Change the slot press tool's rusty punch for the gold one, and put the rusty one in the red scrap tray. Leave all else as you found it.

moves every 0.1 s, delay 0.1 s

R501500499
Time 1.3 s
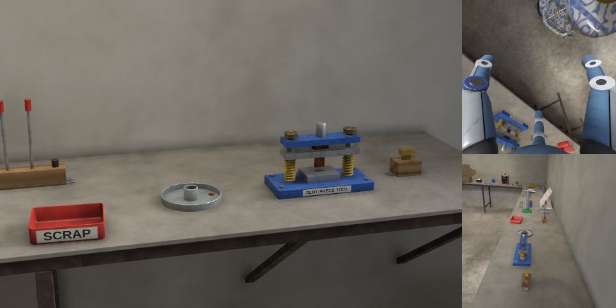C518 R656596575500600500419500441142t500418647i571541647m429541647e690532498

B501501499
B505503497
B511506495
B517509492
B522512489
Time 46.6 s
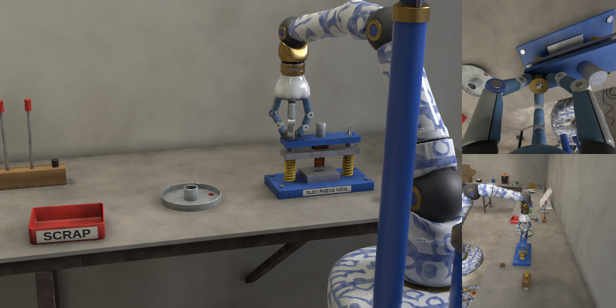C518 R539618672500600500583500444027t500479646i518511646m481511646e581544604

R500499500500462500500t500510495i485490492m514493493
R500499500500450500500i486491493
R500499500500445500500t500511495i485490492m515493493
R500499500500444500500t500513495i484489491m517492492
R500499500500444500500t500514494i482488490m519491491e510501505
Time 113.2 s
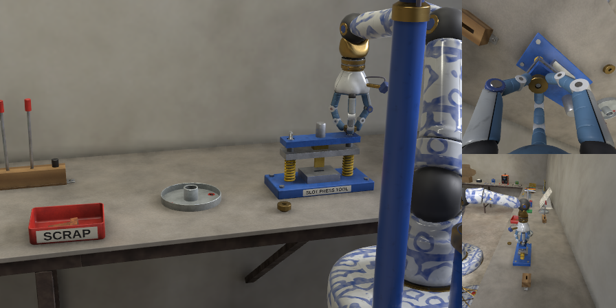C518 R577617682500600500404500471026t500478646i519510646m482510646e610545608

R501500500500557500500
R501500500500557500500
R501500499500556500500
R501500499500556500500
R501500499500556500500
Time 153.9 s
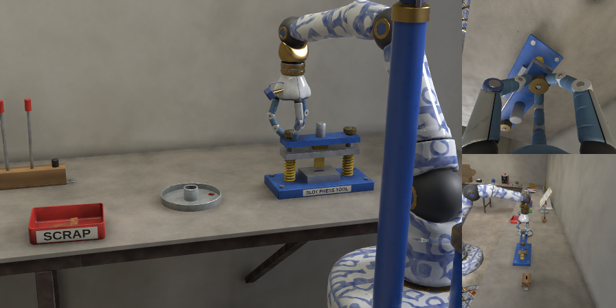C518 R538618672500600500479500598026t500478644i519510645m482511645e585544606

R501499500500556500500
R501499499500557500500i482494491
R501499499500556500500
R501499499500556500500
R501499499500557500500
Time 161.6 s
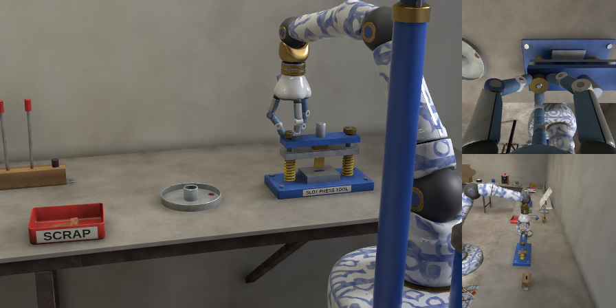C518 R539618672500600499594500467026t500479645i519511645m483511644e578544602

Rt500499500i500501500m499500500
R500499500500501500500t500499500i501500500m499500500
R500500501499498500500t500498500i501500500m499500500
R500500500500489500500t500498500i501500500m498500500
R500500500500478500500t500496500i502501500m497501500
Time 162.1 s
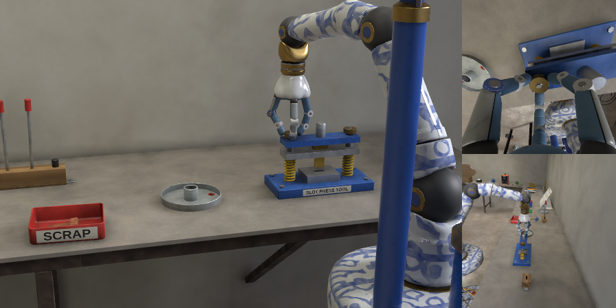C518 R538618672500600500589500454031t500477645i521513646m481512645e578544602

R500500500500463500500t500497500i502501499m497501499
R500500500500450500500i502501499m498501500
R500500500500445500500t500498500i502501500m497501500
R501500500500444500500t500497501i503501501m497502501
R500500500500443500500t500497501m497502501
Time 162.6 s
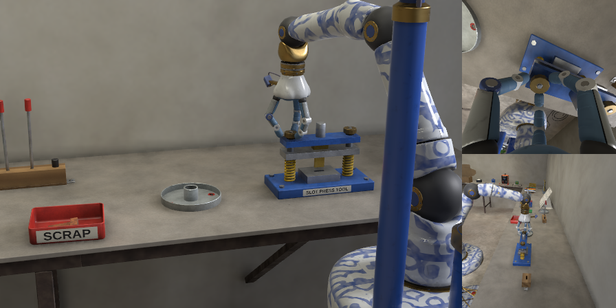C518 R538618672500600500597500524037t500473645i523514645m477513645e580544603

R500499500500444500500i502501501
R500500500500444500500m498501501
R500500500500443500500t500499500
R500500500500443500500e509501506
R500500500500444500500
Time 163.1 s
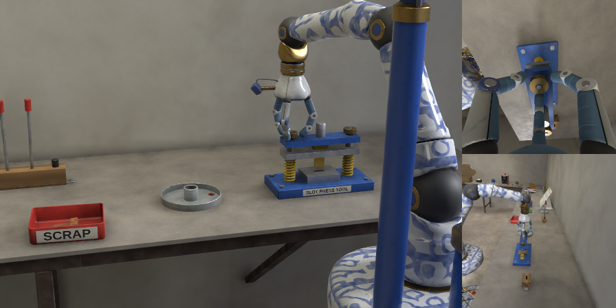C518 R538618672500600500527500596044t500470646i526515646m474515646e583544604

R501500500499444500500
R500499500499444500500
R500499501500443500500
R500500500500443500500
R500500499500444500500
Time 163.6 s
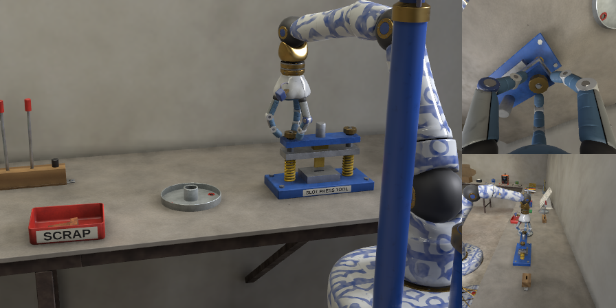C518 R538618672500600500430500572044t500470646i526515646m474515646e587545607

R500500500500444500500
R500500500500444500500
R500500500500444500500
R500500500500444500500e510505509
R500500500500444500500
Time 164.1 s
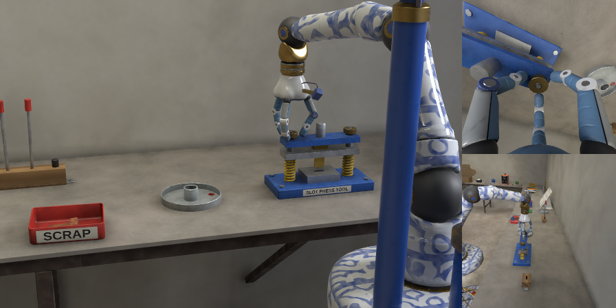C518 R538618672500600500403500476044t500470646i526515646m474515646e591546610

R500500500500444500500
R500500499500443500500t500502500i498499500m502499500
R500500500500444500500i497498499m503498499
R501499500500446500500t500510497i488493495m512493495
R500500500500457500500t500501500i500499500m500499500
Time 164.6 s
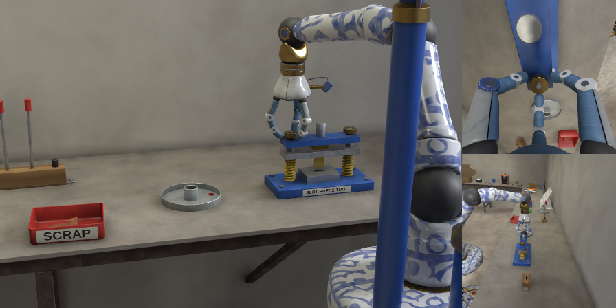C518 R538618672500600500472500404041t500471646i525514646m475515646e596548614

R500500500500470500500t500506498i493496498m508495498
R500500500500484500500t500511496i486491494m515492494
Rt500521490i475485485m525486485
Ri476486485m524487485
Ri477486486
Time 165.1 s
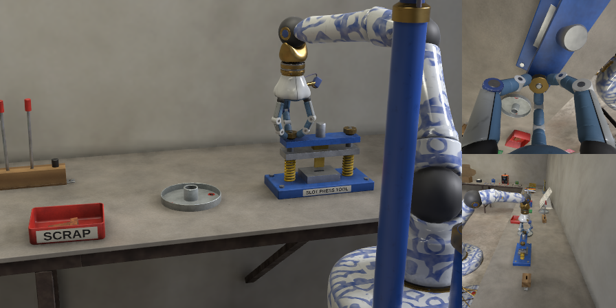C518 R538618672500600500520500402026t500478644i518511644m481510644e598550616

Rt500517492m523487486
hold
R500499501500502500500t500518491i476485484m524486484
R500499501500511500500t500519490i475484483m525485483
R500499500500522500500i474484483
R500499500500536500500t500519490
R500499500500546500500t500520490m525484483
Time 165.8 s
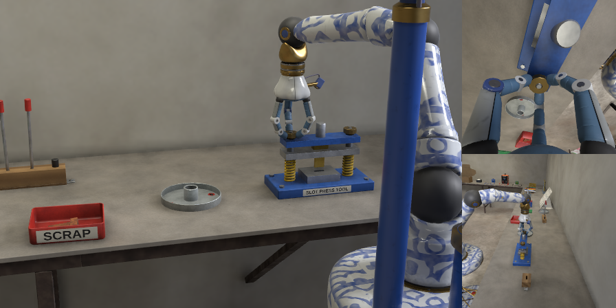C518 R538618672500600500504500400026t500479644i518511644m482511644e597549616

R500499500500550500500
R500499500500551500500
R500499500500551500500
R500499500500551500500e495497496
R501499500500551500500
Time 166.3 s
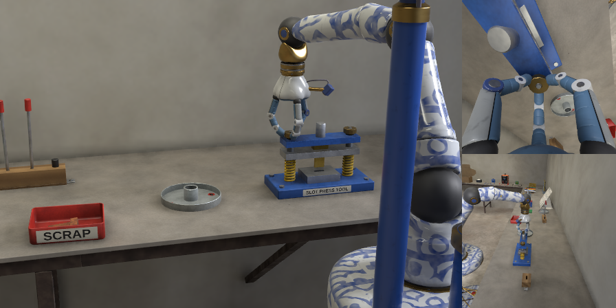C518 R538618672500600500424500435026t500479644i518511644m482510644e593547612

R501499500500551500500
R500499500500552500500
R500499500500552500500
R500499499500551500500
R500499499500550500500
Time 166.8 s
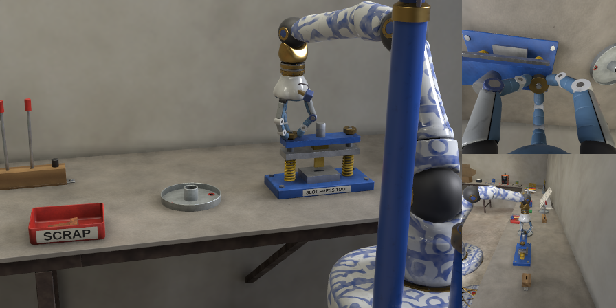C518 R538618672500600500403500525025t500479644i517511644m482510644e589545609

R500499499500543500500
R500499499500535500500
R500499499500531500500
R500499499500530500500
R500499499500530500500
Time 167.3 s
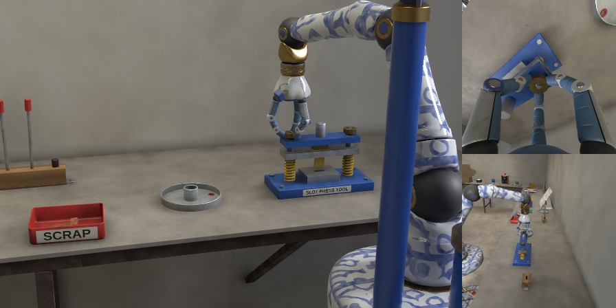C518 R539618672500600500446500584025t500479644i517511644m482510644e586544607

R500499499500531500500
R500499499500531500500
R499499499500530500500
R498499499500530500500i471487482m522482484
R498499499501529500500i469490481m520481484
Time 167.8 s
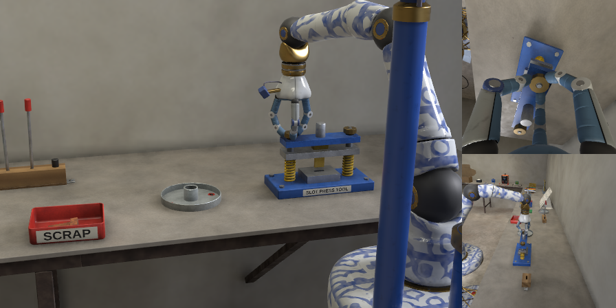C518 R539618672500600499500501600026t500479644i521507645m485513644e584544606

R497499500501523500500i467492481m518479484
R501500500499489500500i468494482m519477484
R503500500499481500500i471497484m520474483
hold
Rm524476482
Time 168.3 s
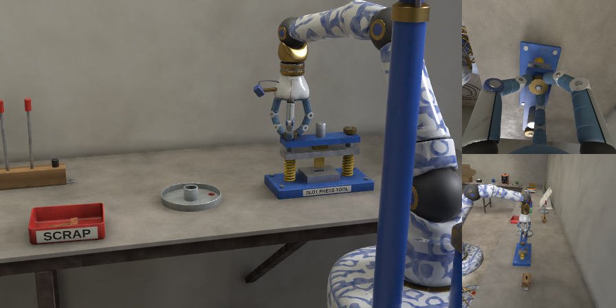C518 R538618672500600499512501599025t500479644i518506644m482513644e584544605

hold
R503500500500504500500i472496484m524476481
R503500500500513500500
R503500500500520500500i471497484m523475481
R503500500500524500500
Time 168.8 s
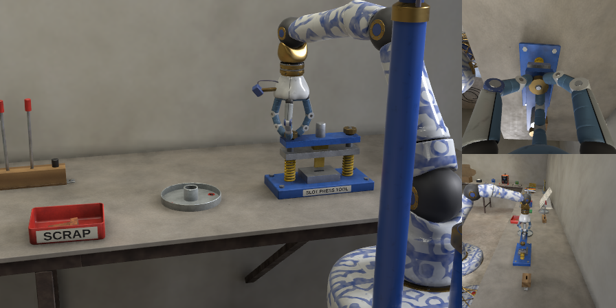C518 R538618672500600499524501597025t500480644i518505644m482513644e583544605

R503500500500522500500i469500484m521473481
R500500500500496500500i468503484m520472481
Ri467505484m519470480
Ri468505484m518470482
hold
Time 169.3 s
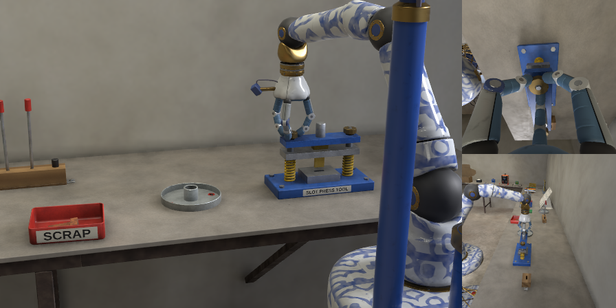C518 R538618672500600499532501595024t500480644i518504644m483513644e583544605

Rt501519490i469505484m519471481
Rt500514493i475502489m518478486
Rt500505498i492499497m506493497
Rt500499500i501500500m500501500
Rt500499500i501501500m499500500
R501499500t500498500i501502500m498500500
R501494500m498500500
R501488499500499500500t500499500i500502500
R503479493500494500500
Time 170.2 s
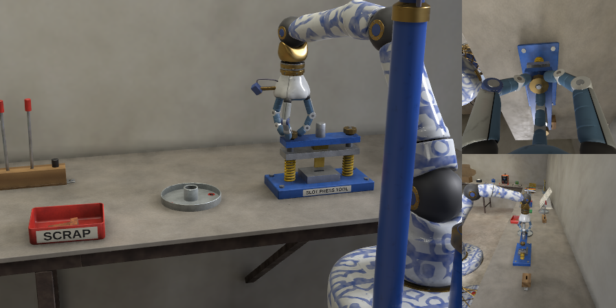C518 R538617672500600499533501594031t500477645i522505644m480515645e583544605

R505471485500488500500t500497500i503503500m498500500
R510465473500481500500t500490501i509508501m491503501
R514465464500475500500t500484502i514512502m486506501
R516467458500471500500t500485501i513512502m486506501
R517470457500471500500t500490501m490504501
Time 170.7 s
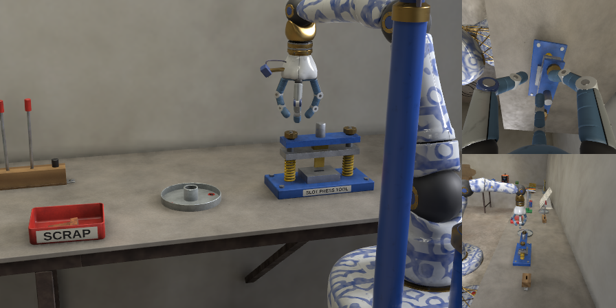C518 R542602661500600500506500600047t500468646i528513645m473517646e588538593

R515475460499475500500
R513481466499481499500i502502500
R509487477499488499500t500499500
R506492485499493499500
R502497494499497500500
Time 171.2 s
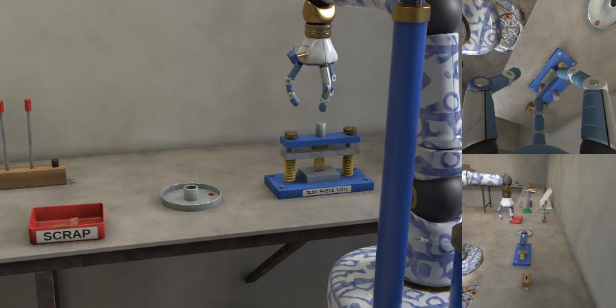C518 R550590643500600501467499594068t500458647i537521646m463521647e594533574

R500499498
hold
hold
hold
hold
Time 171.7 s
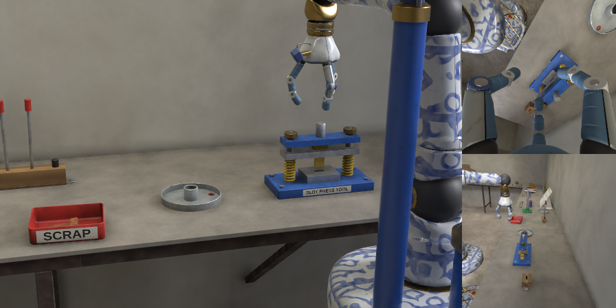C518 R550589641500600500464500593069t500457646i537521646m463521647e595533573

hold
hold
hold
hold
hold
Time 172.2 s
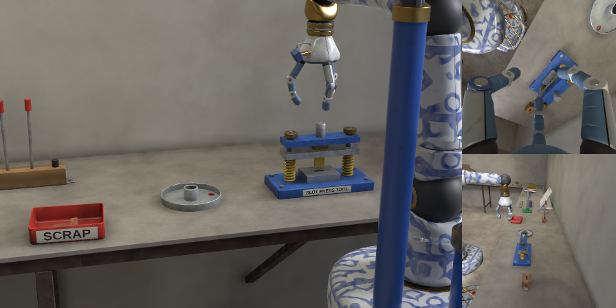C518 R550589641500600500464500593069t500457646i537521646m463521647e595533573

done
